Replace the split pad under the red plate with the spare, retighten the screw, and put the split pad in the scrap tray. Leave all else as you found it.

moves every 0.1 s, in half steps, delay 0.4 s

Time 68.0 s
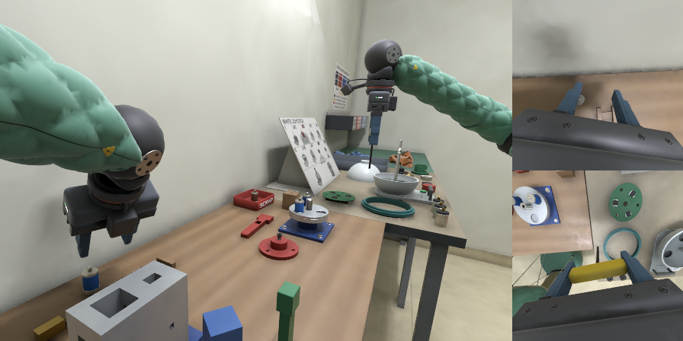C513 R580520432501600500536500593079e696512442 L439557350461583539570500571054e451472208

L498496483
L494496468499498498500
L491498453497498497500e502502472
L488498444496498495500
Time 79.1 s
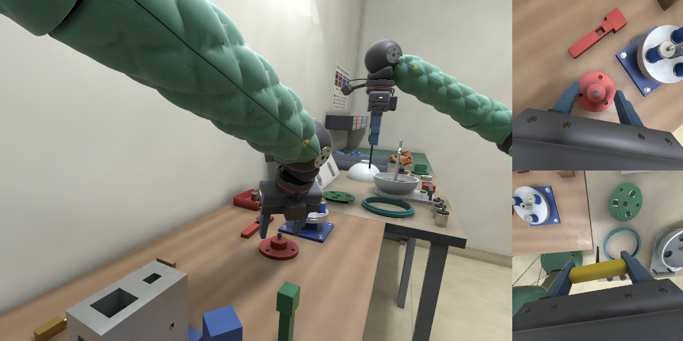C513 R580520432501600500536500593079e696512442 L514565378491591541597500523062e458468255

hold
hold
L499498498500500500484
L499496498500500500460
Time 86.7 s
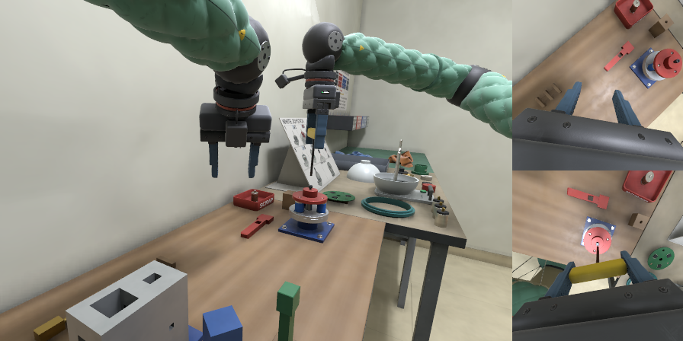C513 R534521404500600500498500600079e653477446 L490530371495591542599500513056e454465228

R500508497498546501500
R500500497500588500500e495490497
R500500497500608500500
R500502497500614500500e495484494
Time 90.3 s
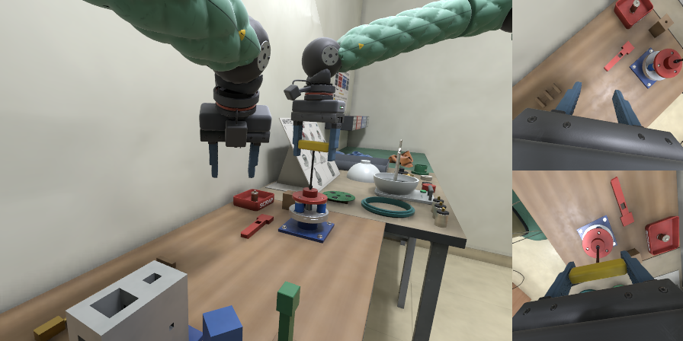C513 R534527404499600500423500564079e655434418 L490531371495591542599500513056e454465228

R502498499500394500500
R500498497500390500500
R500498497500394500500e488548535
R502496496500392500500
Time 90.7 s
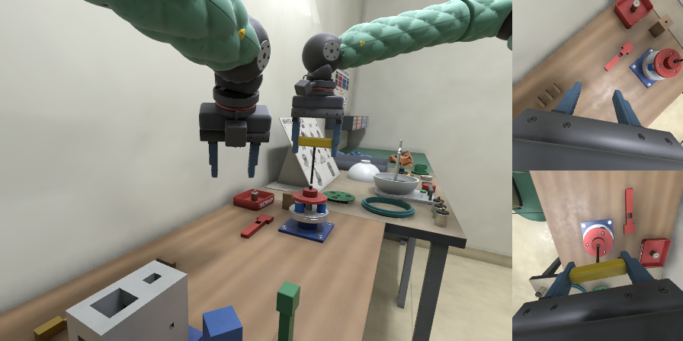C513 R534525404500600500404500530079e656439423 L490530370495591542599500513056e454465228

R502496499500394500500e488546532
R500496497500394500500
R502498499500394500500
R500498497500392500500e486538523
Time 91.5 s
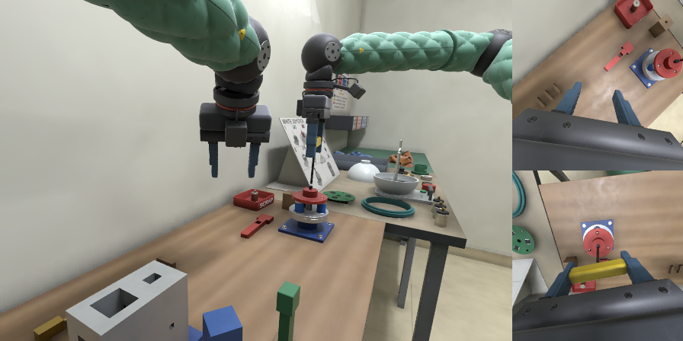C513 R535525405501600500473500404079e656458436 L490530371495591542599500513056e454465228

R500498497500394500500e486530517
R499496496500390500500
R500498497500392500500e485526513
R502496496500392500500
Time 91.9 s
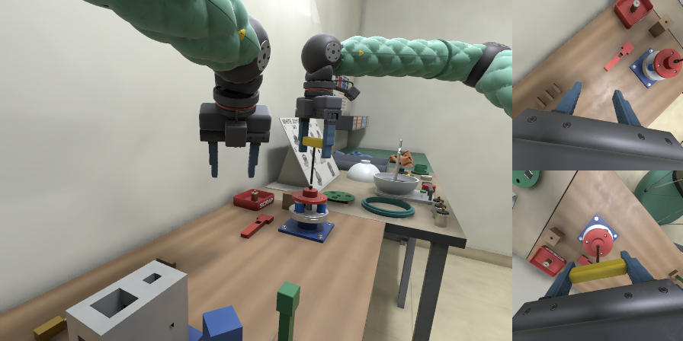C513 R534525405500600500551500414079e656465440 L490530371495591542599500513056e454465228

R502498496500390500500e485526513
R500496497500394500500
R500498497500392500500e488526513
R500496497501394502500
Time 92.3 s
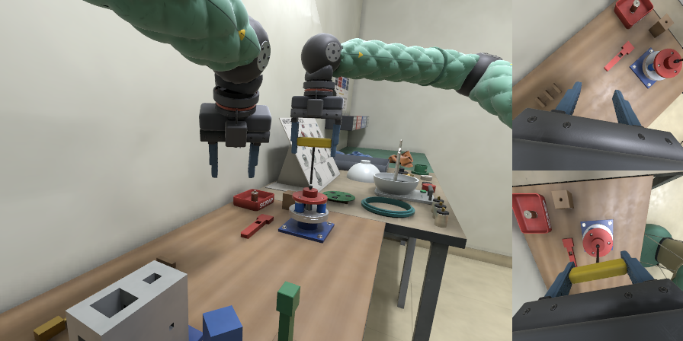C513 R534525405500600500597500476079e655471443 L490531371495591542599500513056e454465228

R502498496500392500500e488522510
R502496496500392500500
R500496497500398500500e487520509
R500496497500436500500
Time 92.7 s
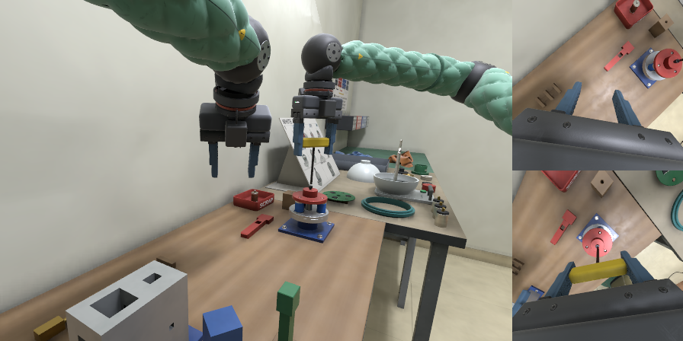C513 R534525405500600500585500553079e654476445 L490530371495591542599500513056e454465228

R500498497500478500500
hold
R502496496
hold
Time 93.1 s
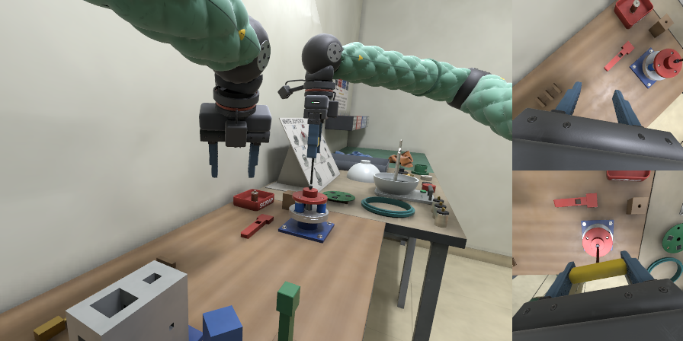C513 R534525405500600499521501598079e653480447 L490530371495591542599500513056e454465228

hold
R500506497503500500500
R500512497503506500500
R500508497502546499500
R500502497500588500500e492490497
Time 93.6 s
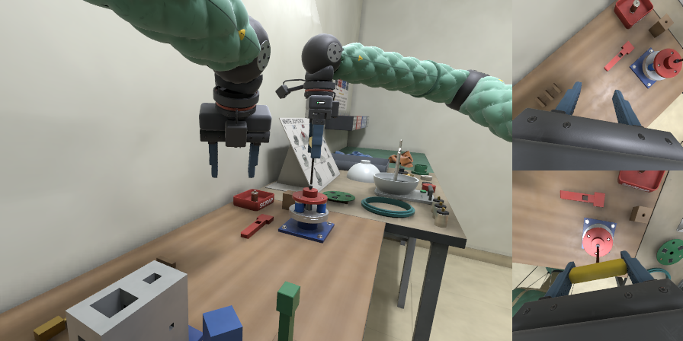C513 R534525404500600499512501599079e653480447 L490530371495591542599500513056e454465228

R503500497502608499500
R502500499500612500500e493486495
R502500499500614500500
R502500499500612500500e492482494
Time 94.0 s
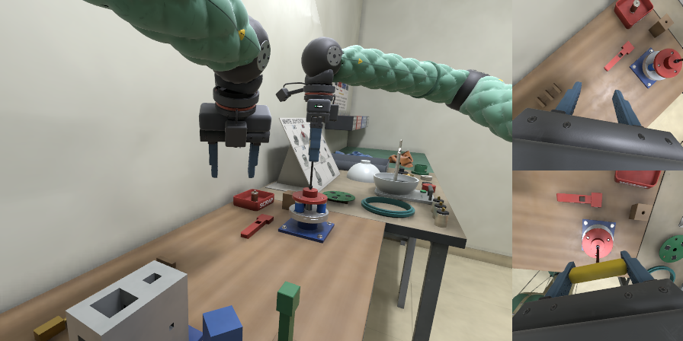C513 R534527404500600500526500597079e653479447 L490530371495591542599500513056e454465228

R503500497502612499500
R503500497500610497500e493480492
R503500497499614498500
R503500497499612498500e494478490
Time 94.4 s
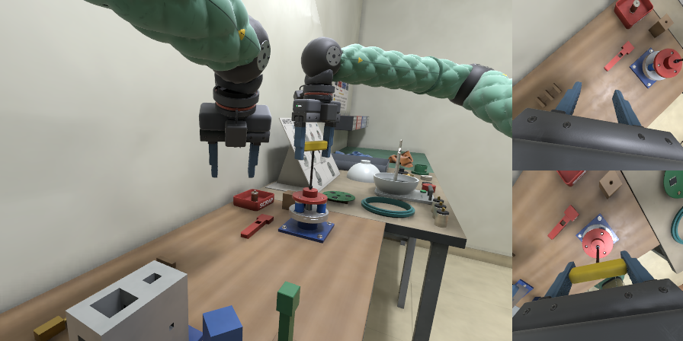C513 R534527405500600500588500548079e653476445 L490530371495591542599500513056e454465228

R503500497502612499500
R502500496500614497500e492476491
R502500496500614497500
R503500497499610498500e492474488
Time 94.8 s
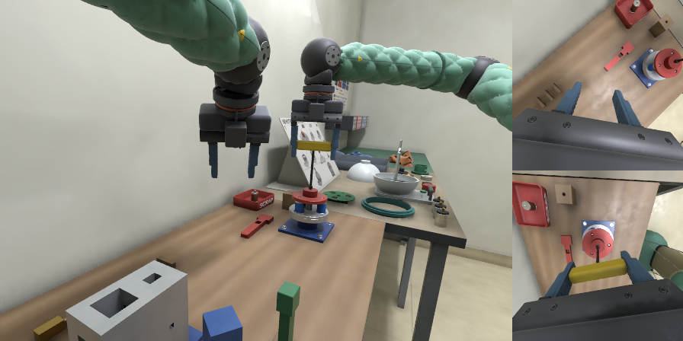C513 R534527405500600500594500467079e655471443 L490531371495591542599500513056e454465228

R505500496500610500500
R503500495500612500500e493472485
R502500496499612498500
R502500496499612498500e489466481
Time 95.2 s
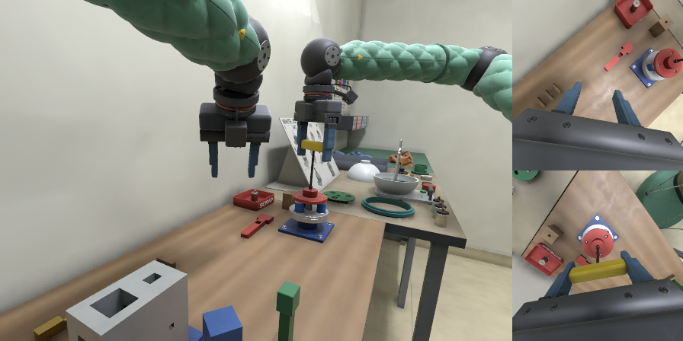C513 R534527405500600500538500408079e655465440 L490530371495591542599500513056e454465228

R502500496499612498500
R502500496499612498500e487460476
R502500496500612500500
R502500496502612499500e485454471
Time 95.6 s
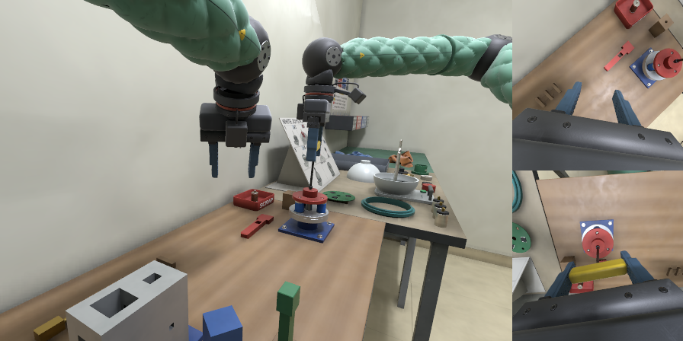C513 R534527405499600499457499410079e657459437 L490530371495591542599500513056e454465228

R500500494500614497500
R500500497499614498500e480448465
R502500496500610500500
R502498496500602500500e479448457
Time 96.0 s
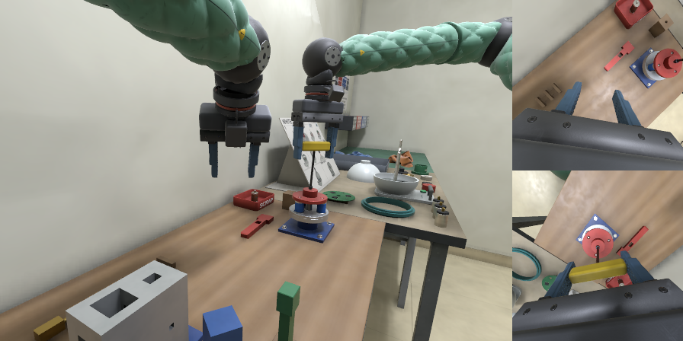C513 R534527405499600499405499470079e657450431 L490530371495591542599500513056e454465228

R500490497502564499500
R500482497502518499500
R503482497500458500500
R503490497500414500500e497550548
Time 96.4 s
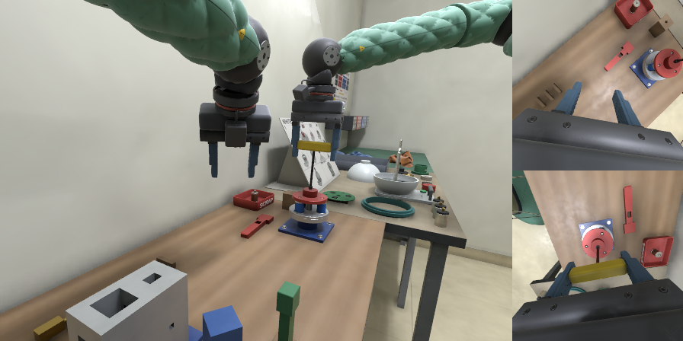C513 R534527404499600500415499552079e656438422 L490530371495591542599500513056e454465228

R502496499500394500500e492562555
R500498500500392500500
R500498497500392500500e490552540
R500496494500390500500
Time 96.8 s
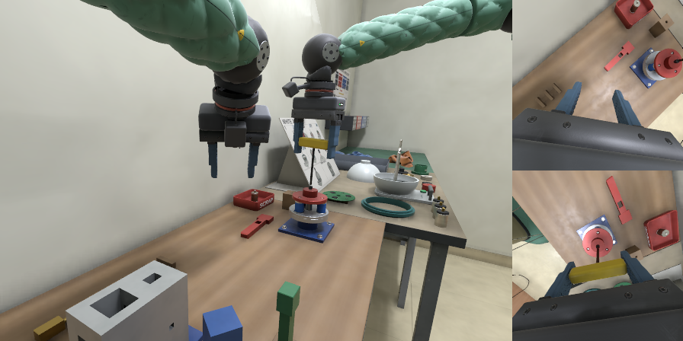C513 R534525404499600500423499564079e656435419 L489530370495591542599500513056e454465228

R502496496500394500500e488548535
R500496497500392500500
R502498499500390500500
R502498499500390500500e485540526
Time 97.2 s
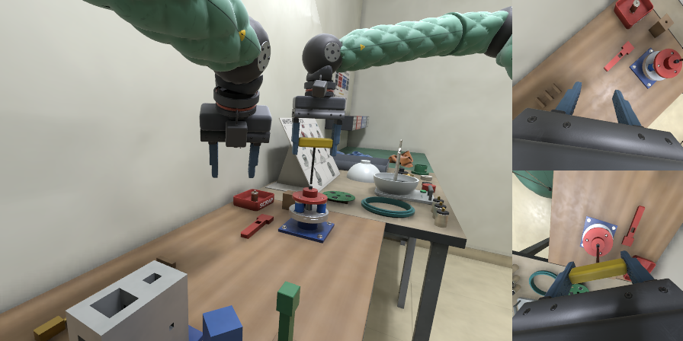C513 R534525405500600500401500489079e657448429 L490531371495591542599500513056e454465228

R500496497498392501500
R500498497500392500500e484536522
R500498497500390500500
R500498497500390500500e484532519
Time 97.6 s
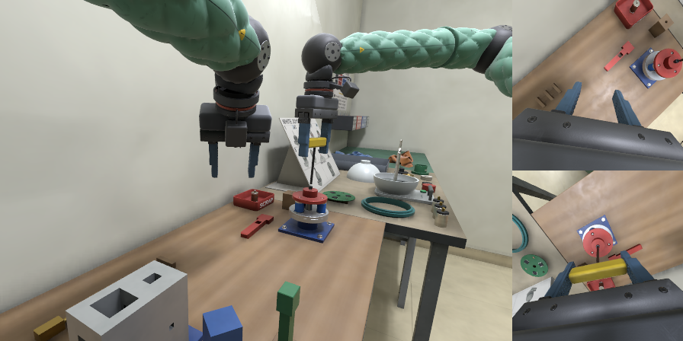C513 R535525405500600499439500421079e657456435 L490530371495591542599500513056e454465228

R500496497500394500500
R502498496500390500500e485528516
R499496496500392500500
R500498497500388500500e485528516
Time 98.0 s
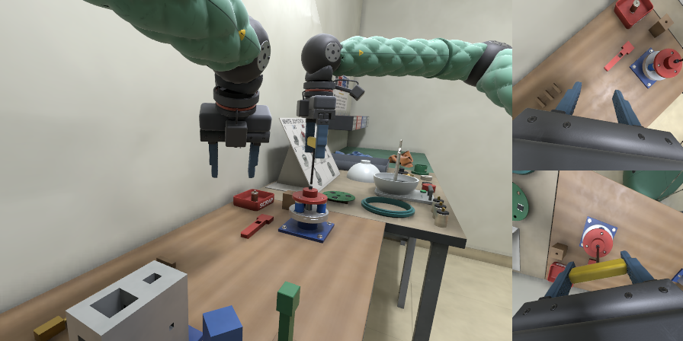C513 R534525405501600499517499401079e656464439 L490531371495591542599500513056e454465228

R500496497500388500500
R500498497500392500500e488526513
R500496497500390500500
R502496496500390500500e486524512
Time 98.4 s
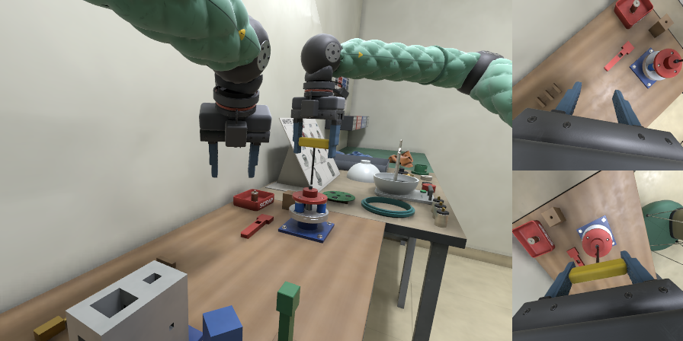C513 R534525405501600500582499443079e654469442 L490530371495591542599500513056e454465228

R502496496500392500500
R502498496500392500500e487522509
R500498497500390500500
R500496497500396500500e487522509
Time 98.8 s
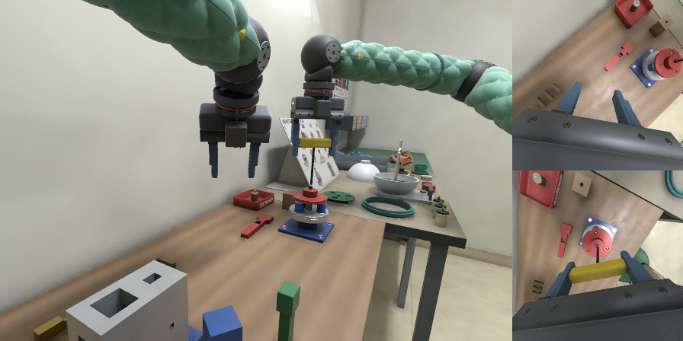C513 R534525405501600500598499522079e654474445 L490531371495591542599500513056e454465228

R500496497500436500500
R500498497500478500500
hold
hold
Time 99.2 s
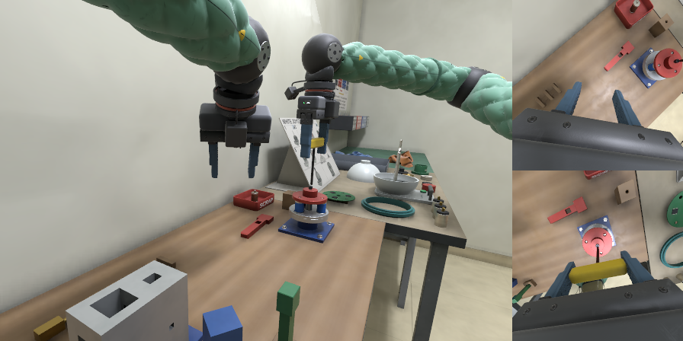C513 R534526404500600500551500586079e653479446 L490531371495591542599500513056e454465228

R502504496
R502510496500506500500
R500508497500544500500
R502504496500588500500e492490497
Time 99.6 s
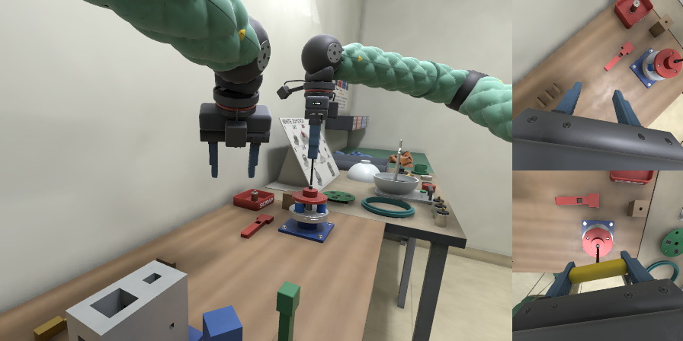C513 R534526404500600500525500597079e652480447 L490530371495591542599500513056e454465228

R502498496500608500500
R503498497499610498500e493486495
R502498499499610498500
R503498497499612498500e492482494
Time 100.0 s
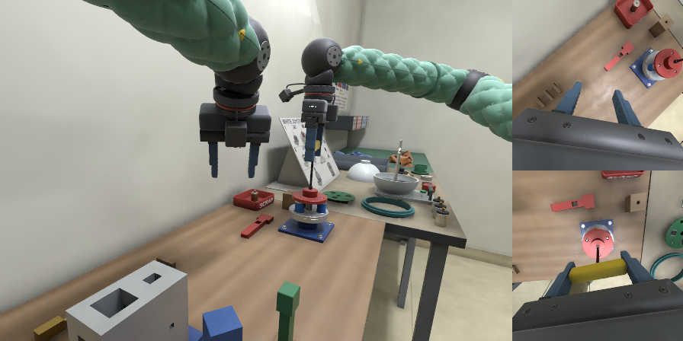C513 R534527404500600500547500589079e653480447 L490531371495591542599500513056e454465228

R502498496500614500500
R503498497500610500500e492480491
R502498496499614498500
R502498496499610498500e492480491
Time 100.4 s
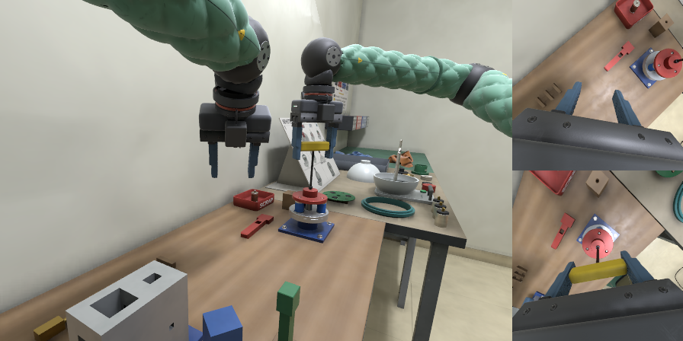C513 R534527405500600500596500526079e653476445 L490531371495591542599500513056e454465228

R502498496499614498500
R503498497499612498500e495480491
R502500496500610500500
R502500496500612500500e492474488
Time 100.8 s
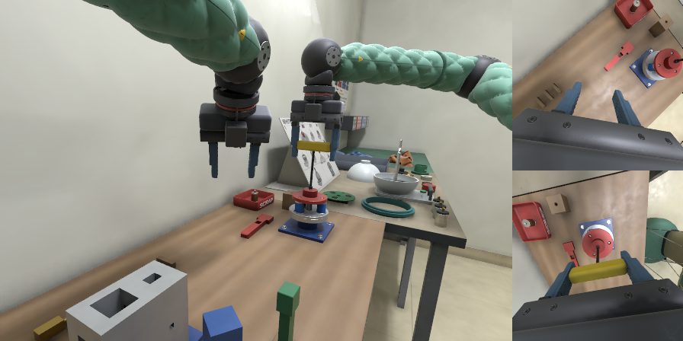C513 R534527405500600500585500447079e654471443 L490531371495591542599500513056e454465228

R502500496499612498500
R502500496499612498500e492472488
R502500496500610500500
R502500496500612500500e493468482
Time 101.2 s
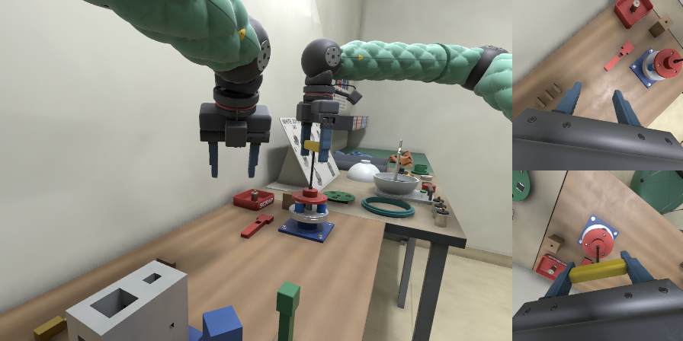C513 R534527405500600500517500401079e655466440 L490530371495591542599500513056e454465228

R502500496499612498500
R502500496499612498500e489462478
R502500496500612500500
R502500496500610500500e485458473
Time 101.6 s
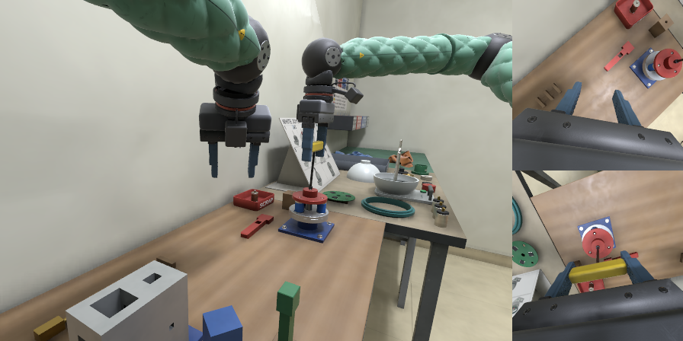C513 R534527405499600500439500421079e656459437 L490530371495591542599500513056e454465228

R500500497499612498500
R500500497499612498500e480450465
R499500496502612499500
R502498496502604499500e477446459
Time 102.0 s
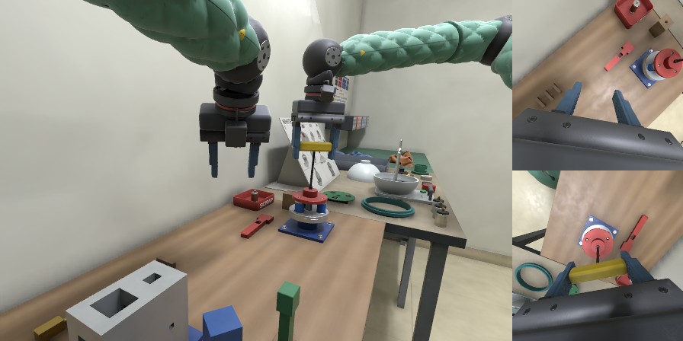C513 R534527404499600500400499492079e657451431 L490530371495591542599500513056e454465228

R502488496502568499500
R503480497500514500500
R502482499499458498500
R502490499500414500500e493550543
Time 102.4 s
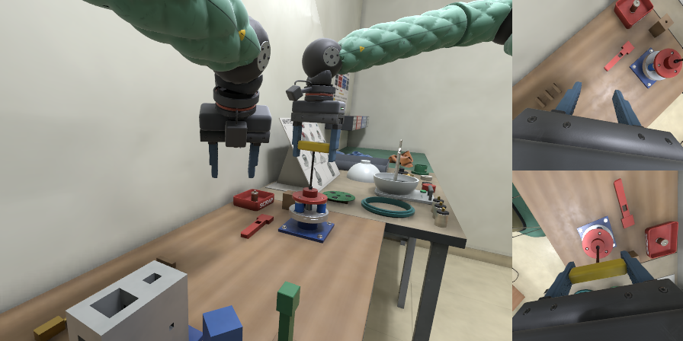C513 R534527404499600500427499568079e656440423 L490531371495591542599500513056e454465228

R500496497500394500500e491558550
R500498497500392500500
R500496497500390500500e487552540
R502496496501390502500
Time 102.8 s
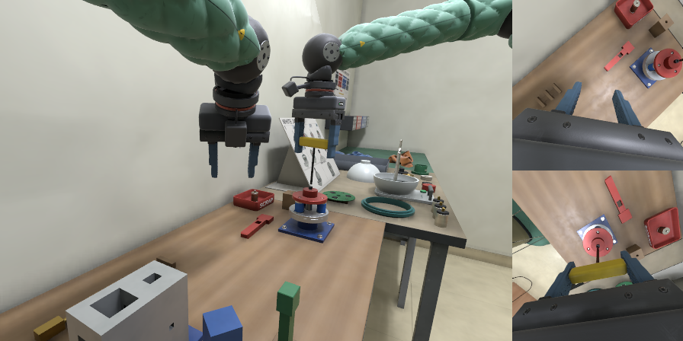C513 R534525404500600500424500565079e656437421 L490530371495591542599500513056e454465228

R502498496501392502500e488548532
R502498496500390500500
R502498499500394500500e484540527
R502496499500390500500
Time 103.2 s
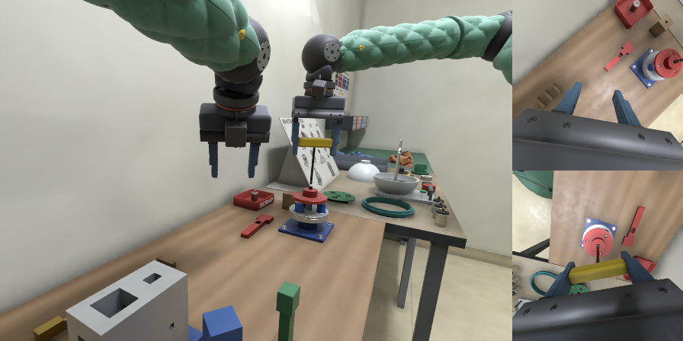C513 R534525404500600499400500491079e657448430 L490531371495591542599500513056e454465228

R500498497500388500500e484538524
R500498497500392500500
R500498497500390500500e484534519
R500496497500390500500
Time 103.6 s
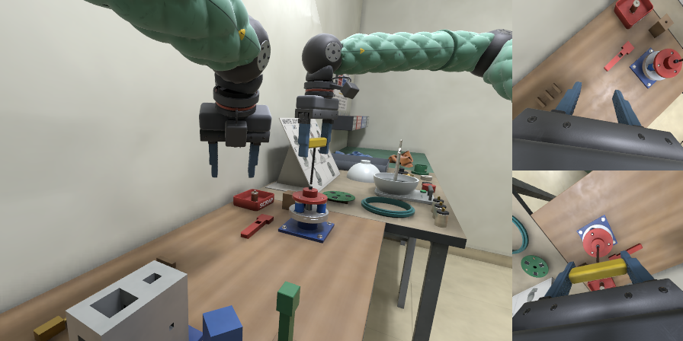C513 R535525404500600500439500421079e657457436 L490530371495591542599500513056e454465228

R500496497500390500500e486530517
R500496497500392500500
R500498497500390500500e485528516
R500496497500390500500
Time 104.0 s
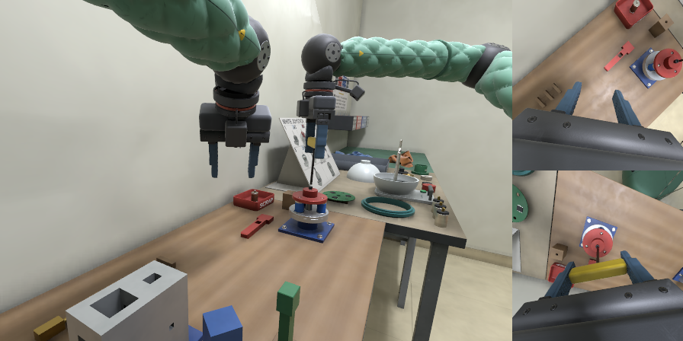C513 R534525404500600500515500401079e656464440 L490531371495591542599500513056e454465228

R500498497500390500500e485526513
R502498496500392500500
R502498496500392500500e485524510
R499496496500390500500
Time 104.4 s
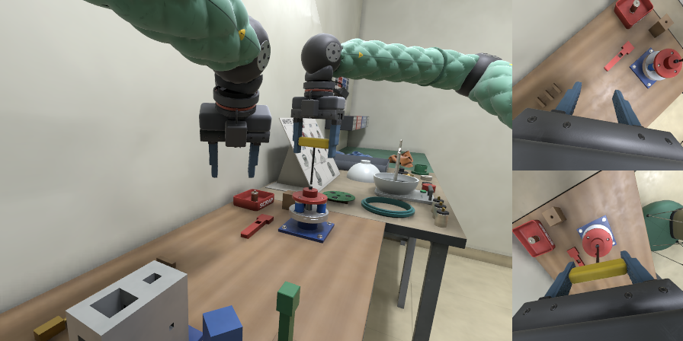C513 R534525405501600500583500444079e654470443 L490530371495591542599500513056e454465228

R500496497500392500500e485522510
R502496496500392500500
R502498496500390500500e488522510
R500498497500398500500
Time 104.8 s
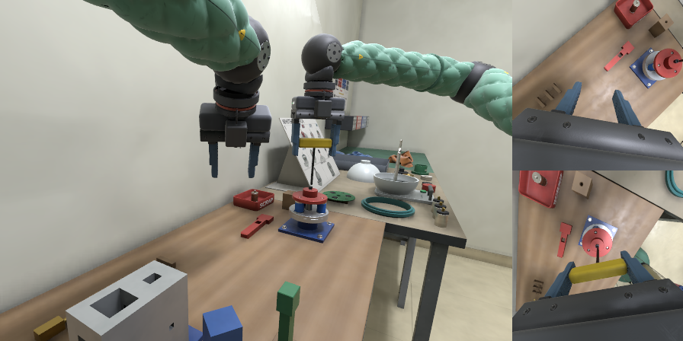C513 R534526404500600500598500522079e654475445 L490531371495591542599500513056e454465228

R500496497500436500500
hold
hold
hold
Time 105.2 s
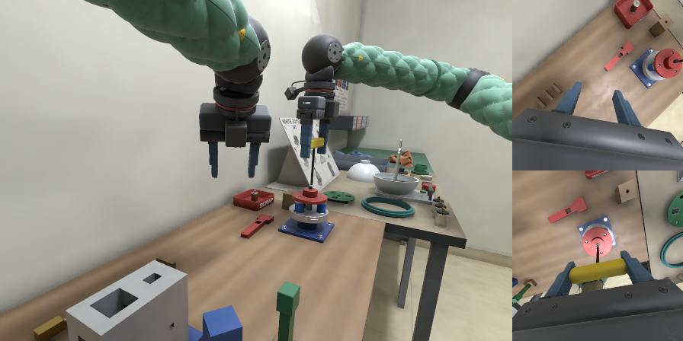C513 R534525404500600500552500585079e653479447 L490530371495591542599500513056e454465228

R500506497
R502514499500504500500e493494498
R502512499500532500500e498478491
R502508499502562499500e495478491
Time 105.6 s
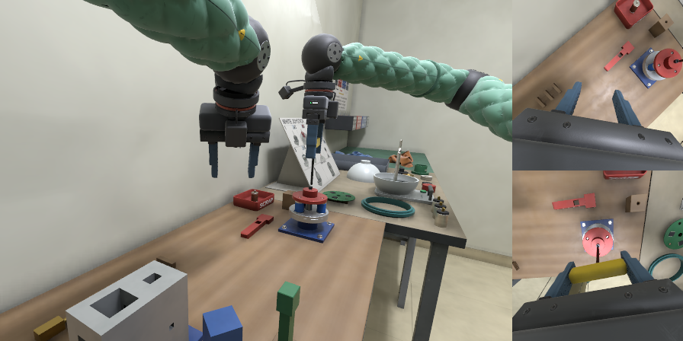C513 R534525404500600500535500594079e652480447 L490530371495591542599500513056e454465228

R500508497502580499500e492484494
R500508500502594499500e493484495
R502508499500606500500e492484494
R502508499500610500500e495484494
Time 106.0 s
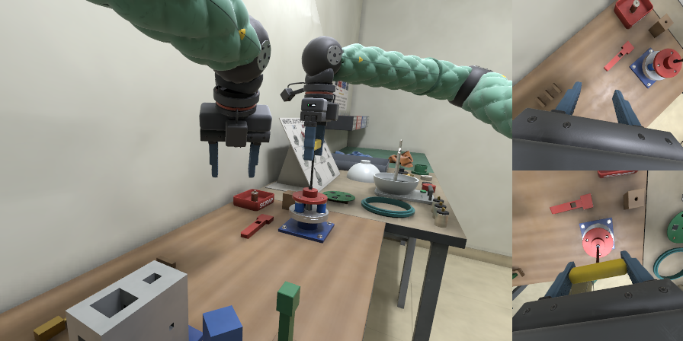C513 R534527404499600500549500587079e653478446 L490530370495591542599500513056e454465228

R502508499502610499500e493480492
R502508499500612497500e492476491
R503508497500612497500e494476490
R503508497502612499500e494476490
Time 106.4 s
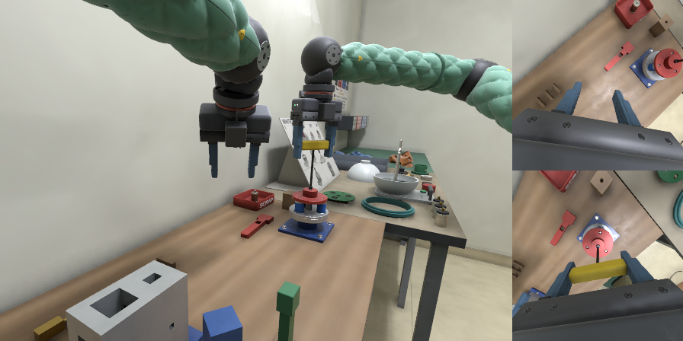C513 R534527404500600500594500534079e654473444 L490531371495591542599500513056e454465228

R503508497502610499500e494476490
R503508497499612498500e492474488
R505508496499610498500e494472487
R505508496499612498500e493470485
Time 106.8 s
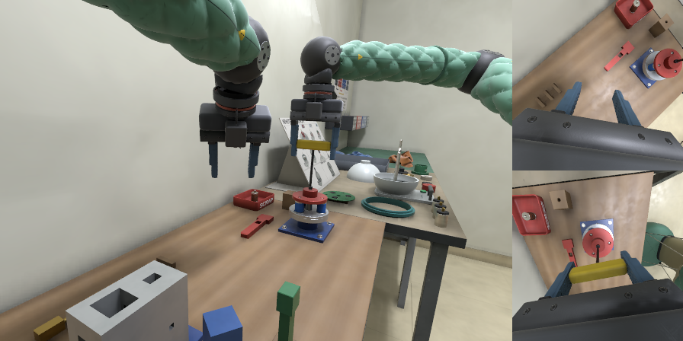C513 R534527405500600500589500455079e655468442 L490531371495591542599500513056e454465228

R503508495499612498500e490470485
R502508496497612497500e487466482
R502508496499612498500e489464481
R503508495499612498500e489464478
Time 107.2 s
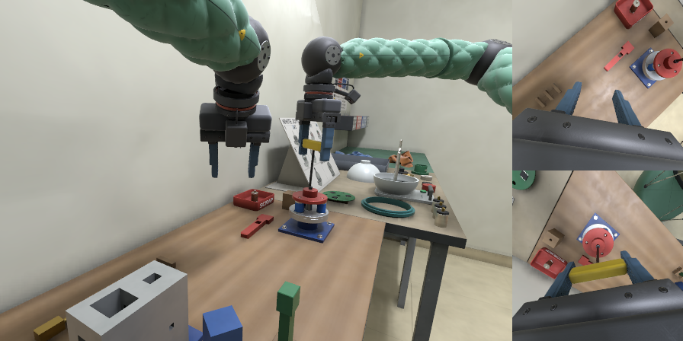C513 R534527405499600500529500404079e656463439 L490530371495591542599500513056e454465228

R503508495499608498500e488474484
R502508496497606500500e487480488
R502508496497606500500e485474486
R502508496499606498500e483462478
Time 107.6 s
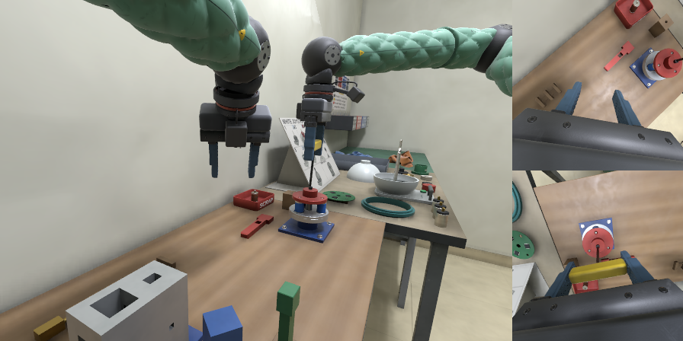C513 R534527405499600500449500414079e656455434 L490530371495591542599500513056e454465228

R500506497500608500500e482454468
R500500497502612499500
R502500496502610499500e478442456
R502500496502608499500
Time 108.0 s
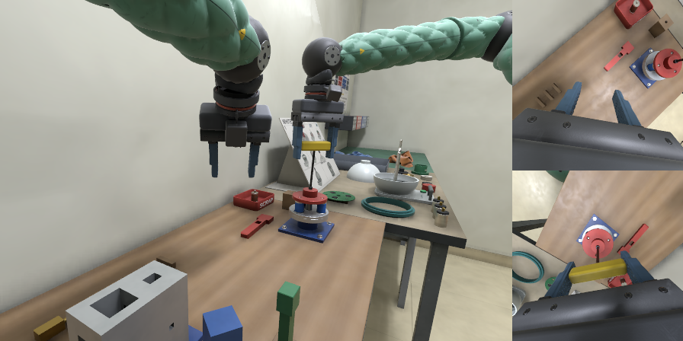C513 R534527404499600499404499474079e656449430 L490530371495591542599500513056e454465228

R500500497500602500500
R502490499500564500500e480464467
R503482497502516499500e489494494
R503480497502460499500e495526525
